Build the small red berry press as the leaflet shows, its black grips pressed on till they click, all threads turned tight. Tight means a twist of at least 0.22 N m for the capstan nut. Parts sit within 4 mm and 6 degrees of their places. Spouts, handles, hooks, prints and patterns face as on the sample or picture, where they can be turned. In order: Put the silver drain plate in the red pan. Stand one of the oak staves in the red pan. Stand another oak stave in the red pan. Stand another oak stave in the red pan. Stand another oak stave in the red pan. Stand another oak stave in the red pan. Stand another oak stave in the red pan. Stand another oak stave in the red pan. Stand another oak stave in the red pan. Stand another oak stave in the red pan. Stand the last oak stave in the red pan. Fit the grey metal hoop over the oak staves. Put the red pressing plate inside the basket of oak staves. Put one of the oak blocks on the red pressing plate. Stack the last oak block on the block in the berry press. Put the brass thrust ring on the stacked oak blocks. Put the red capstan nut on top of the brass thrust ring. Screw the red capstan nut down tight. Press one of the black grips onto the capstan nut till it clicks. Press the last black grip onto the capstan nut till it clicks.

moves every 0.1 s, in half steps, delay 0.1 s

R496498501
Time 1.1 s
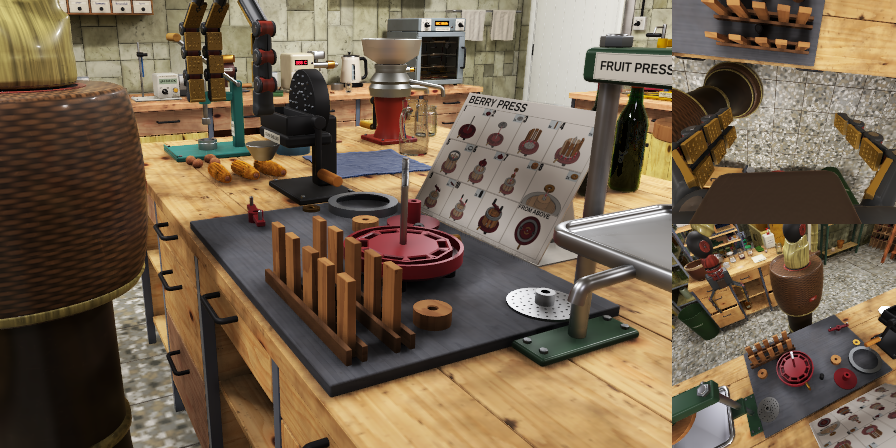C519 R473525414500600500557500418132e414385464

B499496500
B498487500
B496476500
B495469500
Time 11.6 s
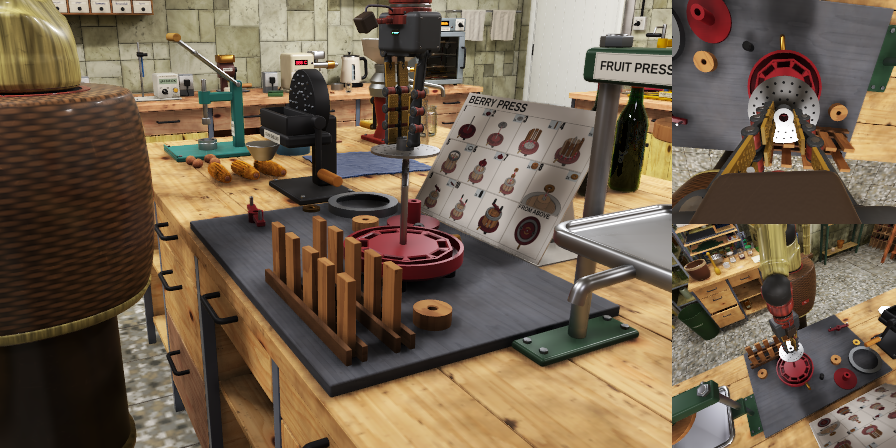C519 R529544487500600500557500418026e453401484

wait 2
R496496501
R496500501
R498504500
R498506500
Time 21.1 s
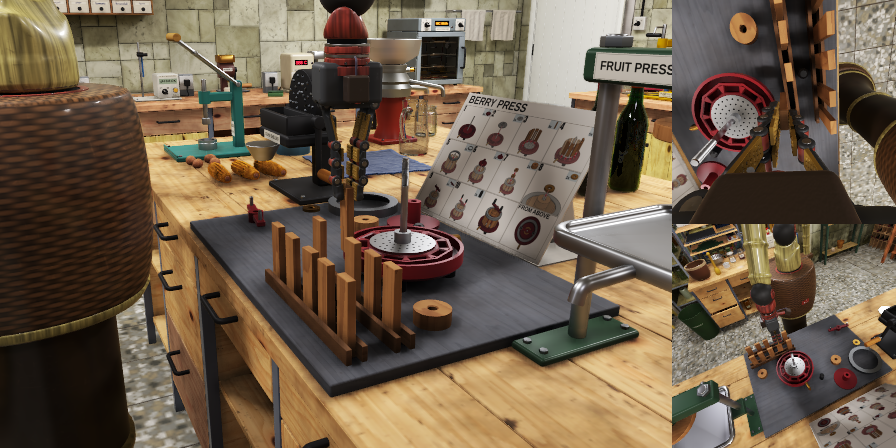C519 R508559468500600500404500472011e450403474

R608462532502566500500
R606470530502566498500
R597486528500566498500
R574520523500566498500
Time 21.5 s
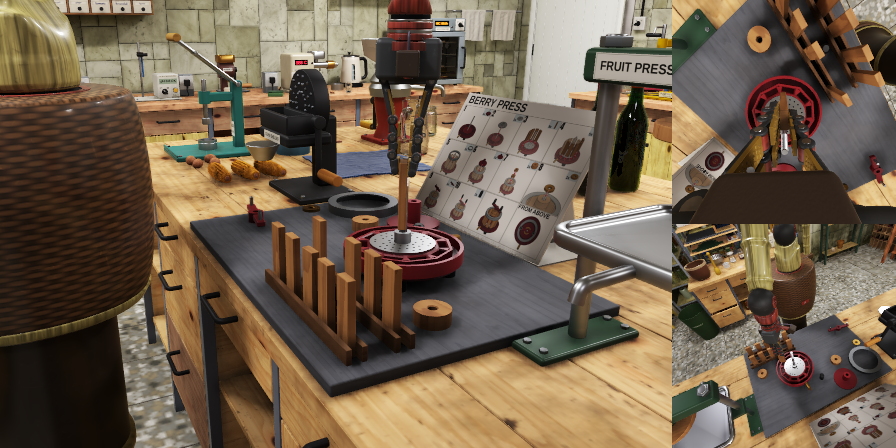C519 R530552474499600500402499519011e457407478

R549550515500562498500
R523558507499546496500
R507542503499528496500
R496518501
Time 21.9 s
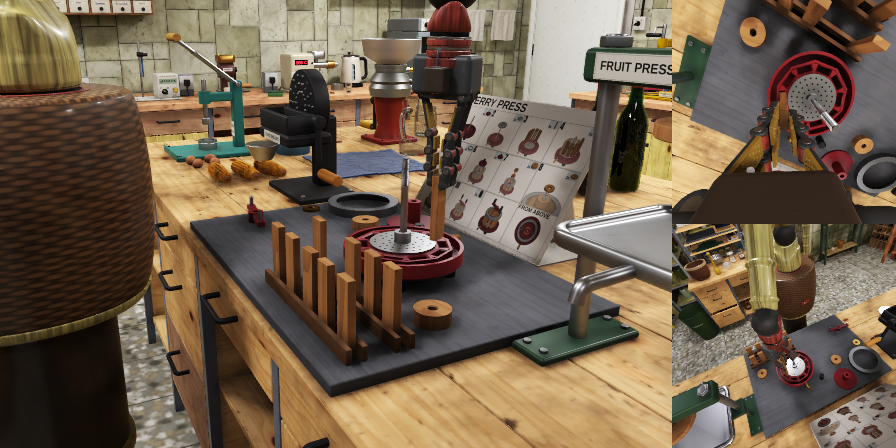C519 R542560477499600500417499556011e467417480

hold
R494496501500500500500
R496498501
hold
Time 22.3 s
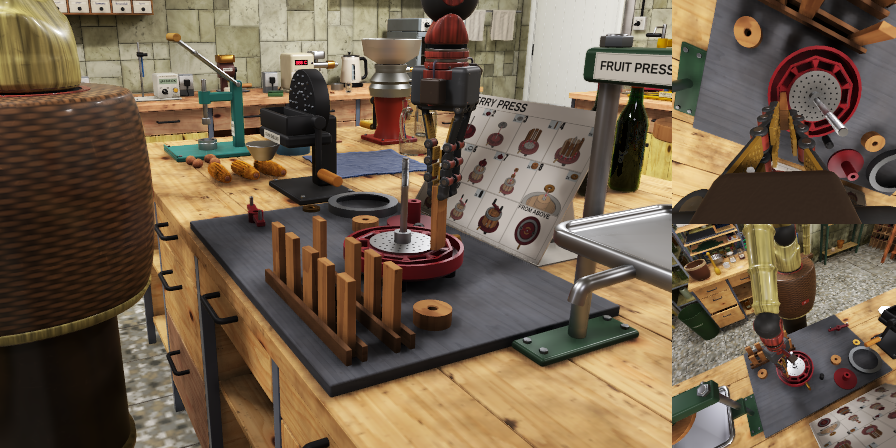C519 R542562477500600500420500561011e467418480

hold
hold
R496498501502500500500
R498502500
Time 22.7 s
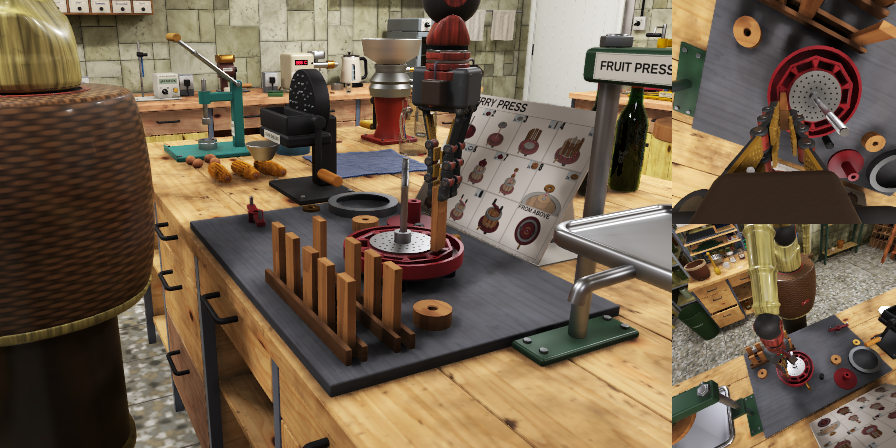C519 R542563477500600500420500561011e468418480

R500506500502500502500
R500508498
R498506498
R496506501
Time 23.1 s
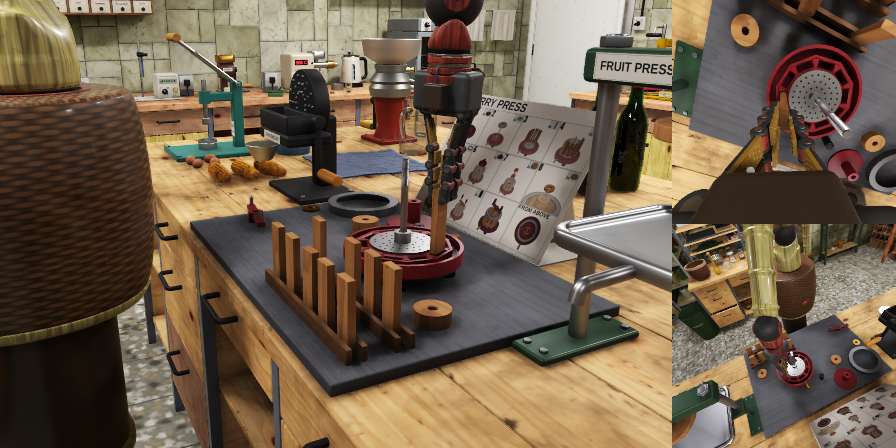C519 R542565477499600501420498561011e469420479

R496506501
R496506501
R498506500
R498508500
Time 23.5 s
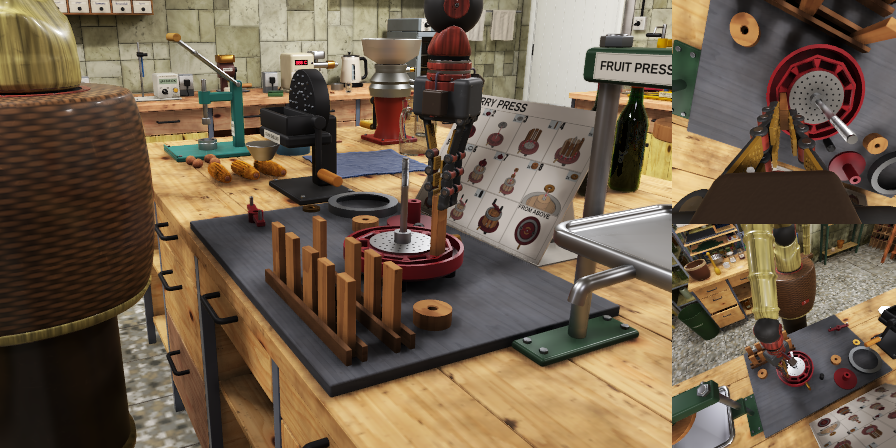C519 R542566477499600501420499561011e469421479

R496508501
R496504501500500500514
hold
R496500501
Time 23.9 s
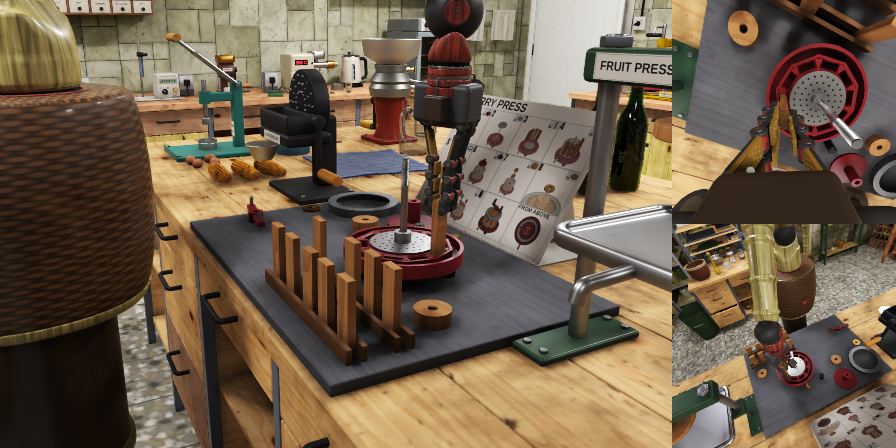C519 R542568477499600501420498561011e470423479

hold
hold
hold
hold
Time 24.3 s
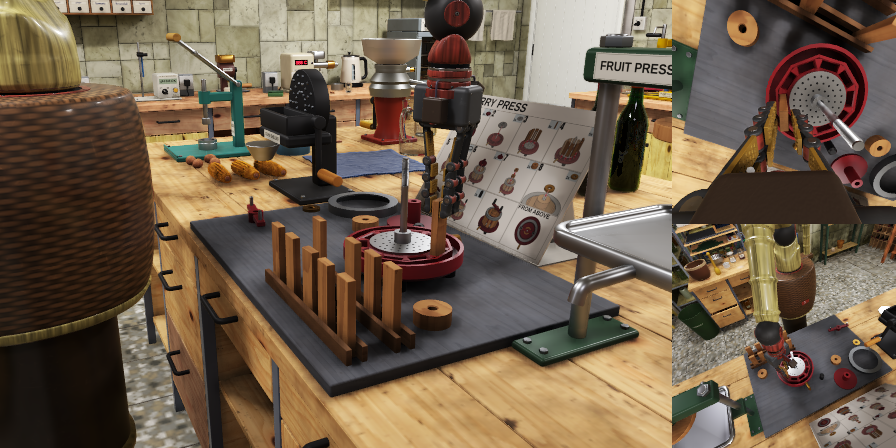C519 R542569477499600501420498561025e471423479

hold
R496474501500500498500
R494450501497498496500
R482434499497488496503
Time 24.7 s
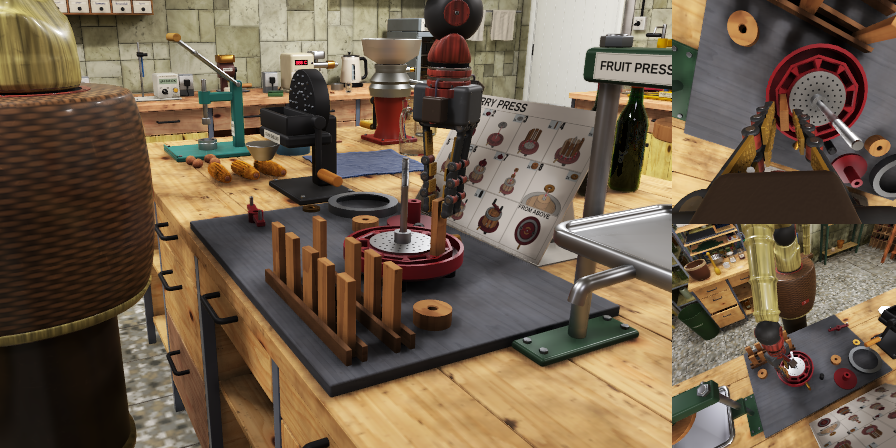C519 R542568477499600501420498561025e470422479

R459438496498472500500
R430456493500456500500
R405476490500446500500
R383496492500438502503
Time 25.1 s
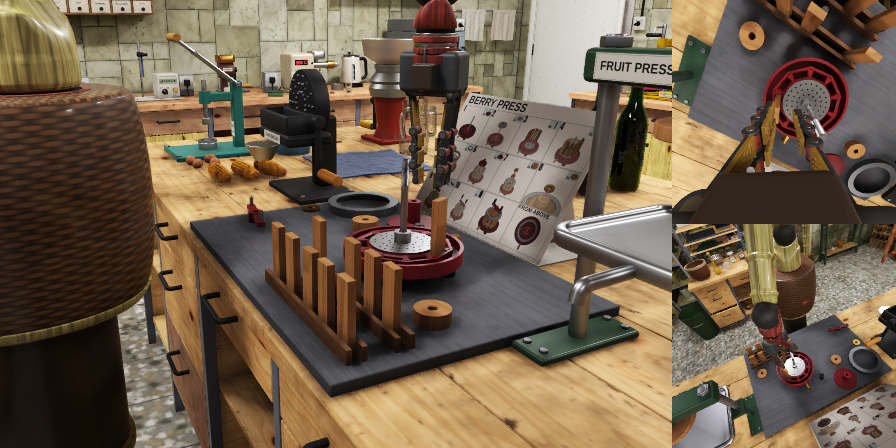C519 R533556476501600500409501541026e458409479

R378502498500432502500
R376512507500430502500
R381520514500430502500
R396532518500434502500
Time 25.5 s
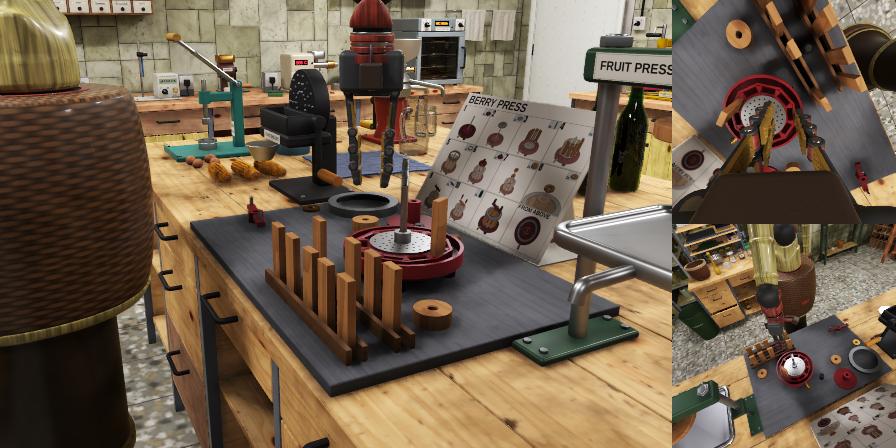C519 R508558476501600500400501496028e448402479

R418540517500440500500
R449542510500454500500
R476536504500468502500
R494520501500484502500
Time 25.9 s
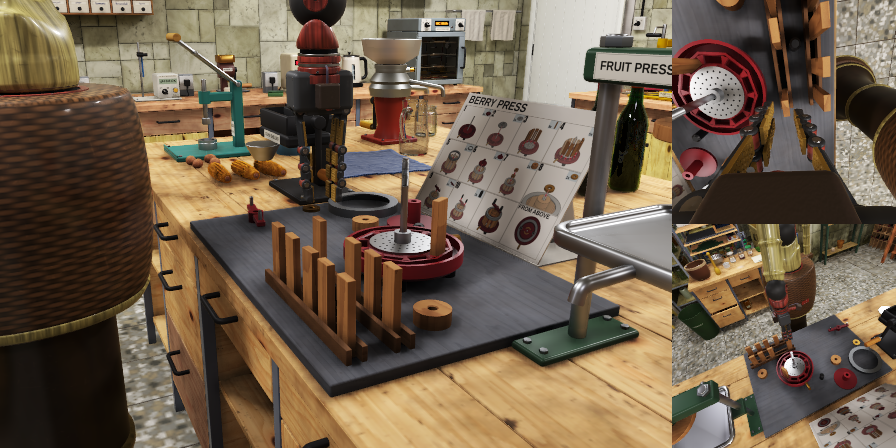C519 R494566479501600500409501459028e448404480

hold
hold
hold
hold
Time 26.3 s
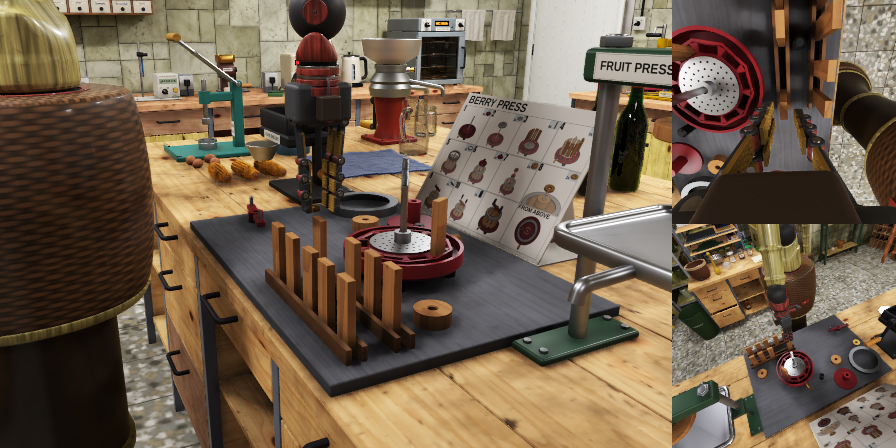C519 R494568479500600500411500455028e449405480

R498508500
R498518500
R498528500
R498530500
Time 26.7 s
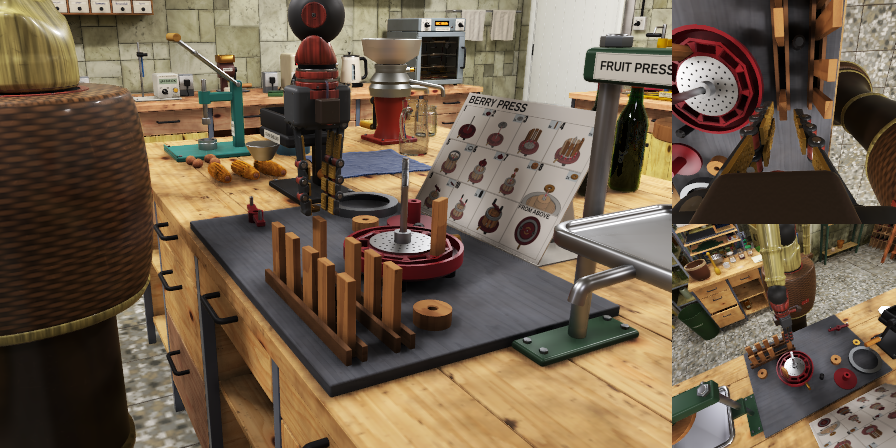C519 R494570479500600500411500455028e451406480

R494528501
R496522501
hold
hold
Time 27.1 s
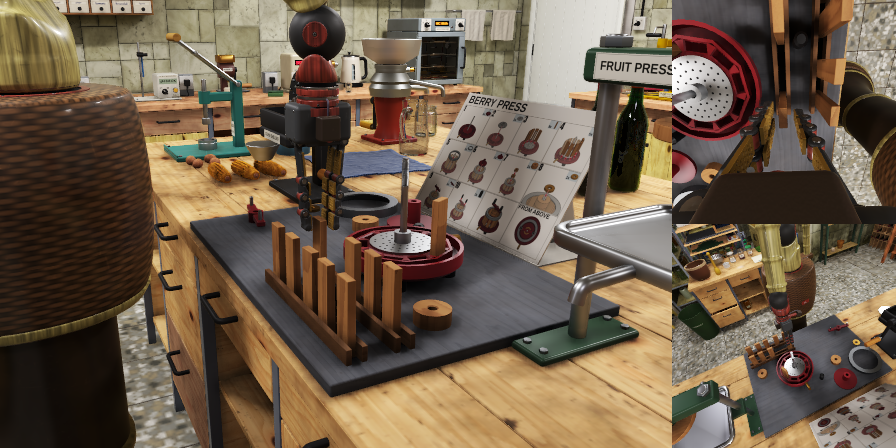C519 R494577479500600500411500455028e454411480

R498496500
R496498501500500500472
hold
hold
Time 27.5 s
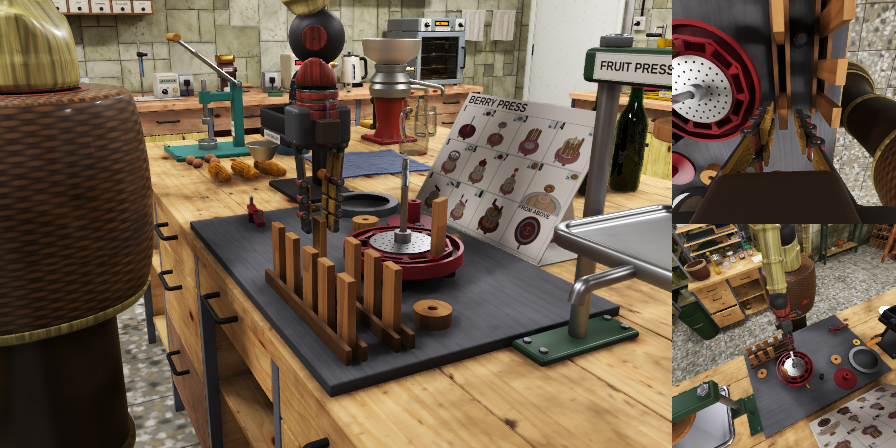C519 R494577479500600500411500455028e455411480

R498496500
hold
hold
hold
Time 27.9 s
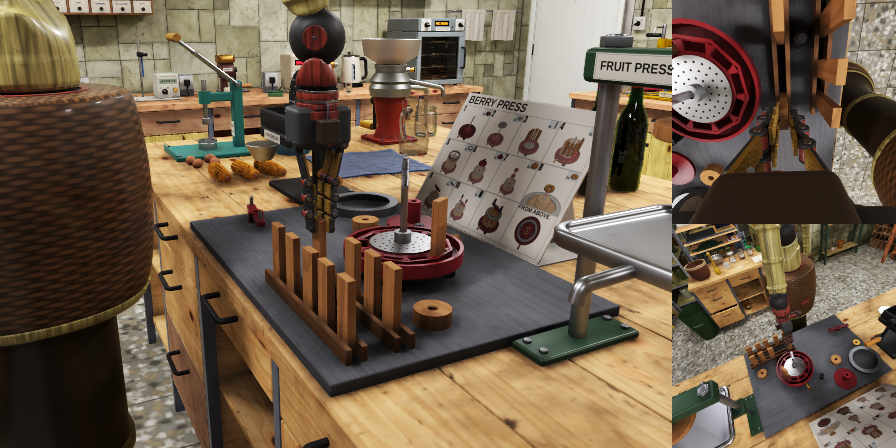C519 R494577479500600500411500455012e455411480

hold
hold
hold
hold
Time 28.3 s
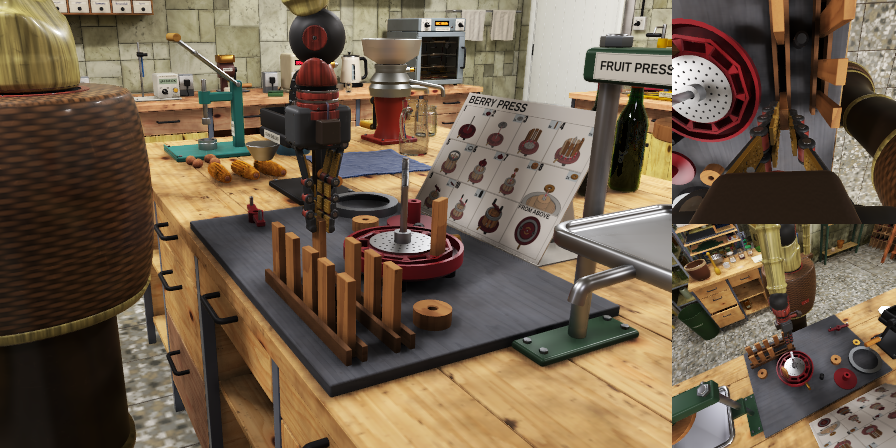C519 R494577479500600500411500455011e455411480

hold
R498488500
R498478500
R498458500
R498442502500502500500
R511424517500508498500
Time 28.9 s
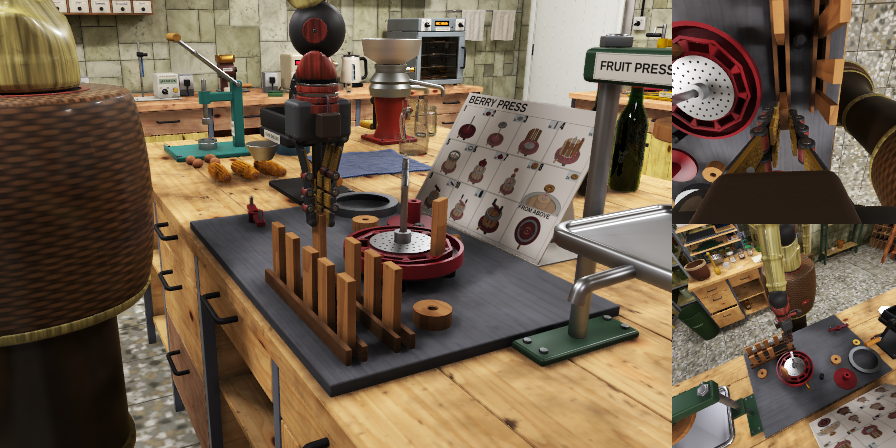C519 R494574479500600500411500455011e452408480

R522422535498516500500
R546438564498526500500
R566464585500534502500
R587478590502538500500
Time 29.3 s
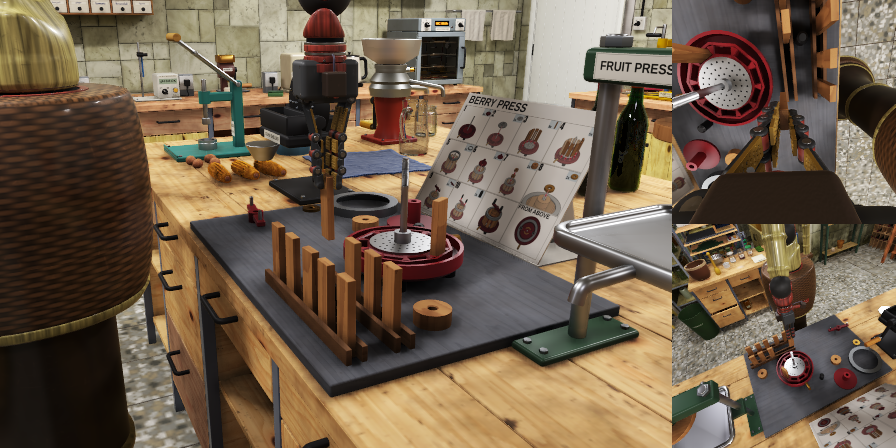C519 R499559485501600499407500464011e446400484

R599478578502538500500
R609474540502534498500
R615474497502528498500
R613476456502520498500
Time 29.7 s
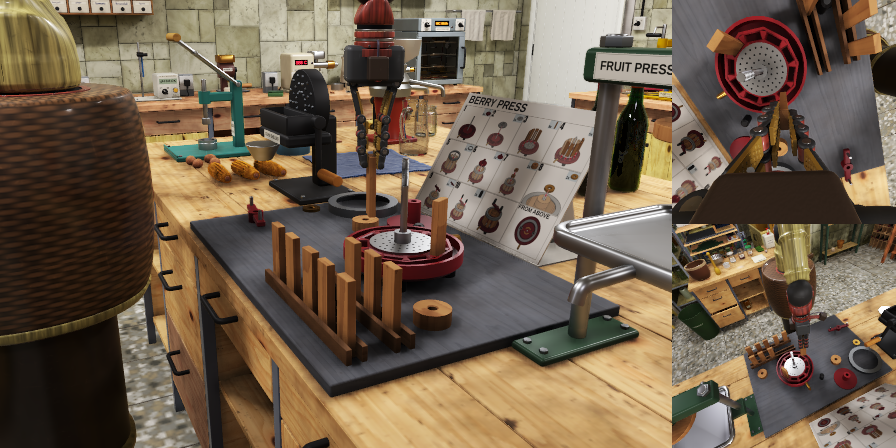C519 R522555500499600499400499492011e455406491

R606484437502514498500
R588512438500510498500
R565542452500506498500
R534554472
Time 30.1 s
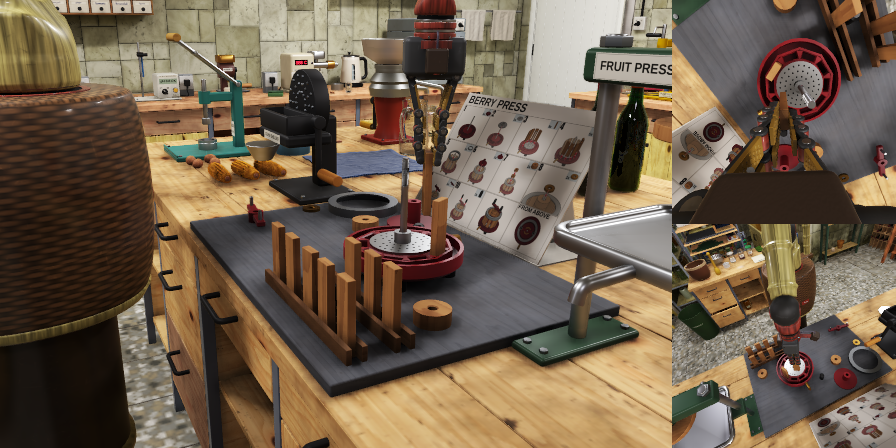C519 R541553490499600501400499501011e463413486

R513544492
R496524501
hold
hold
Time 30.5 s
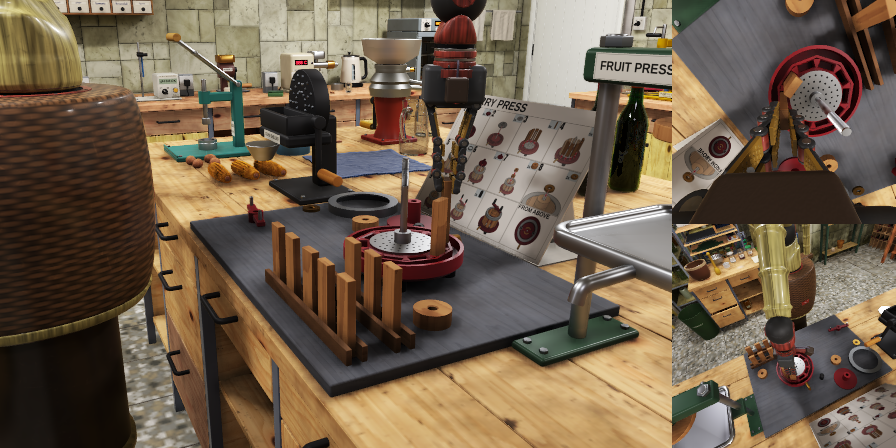C519 R546563487500600500400500502011e469420485

R496496499500502500500
R498498500
hold
hold
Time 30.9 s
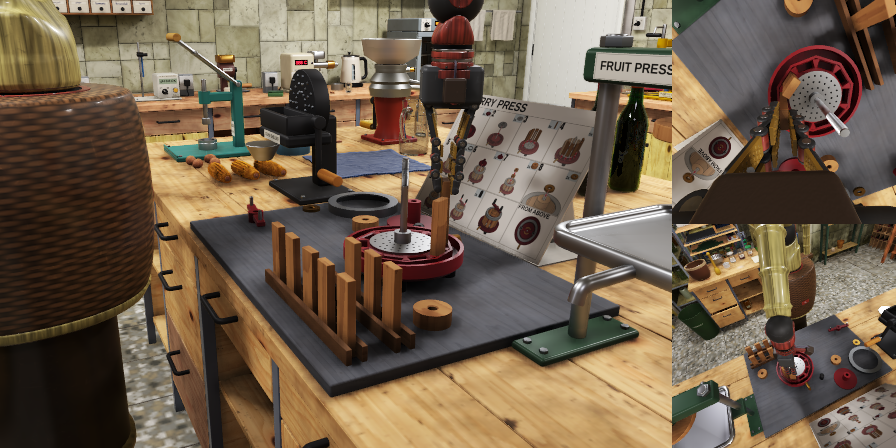C519 R546563486500600500400500503011e469421485

hold
R496496501
R496500501
R498502500500500502500
R498506502
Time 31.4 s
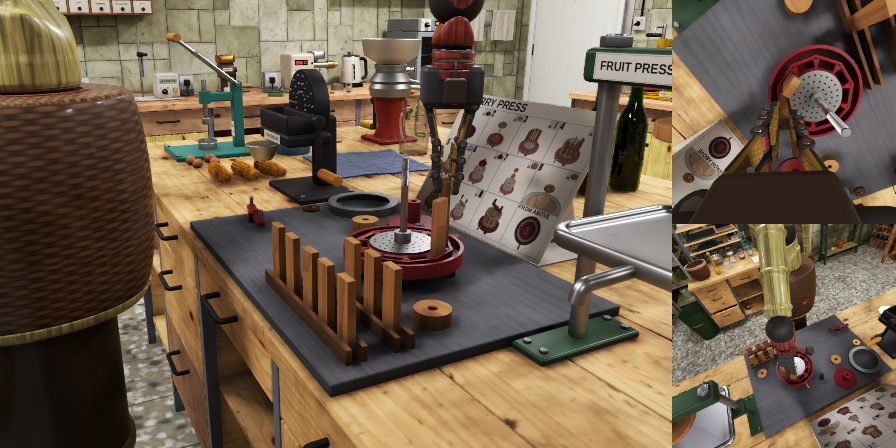C519 R545563487500600500400500503011e469421485

R498506502502500502500
R496506501
R496504501
R496506501
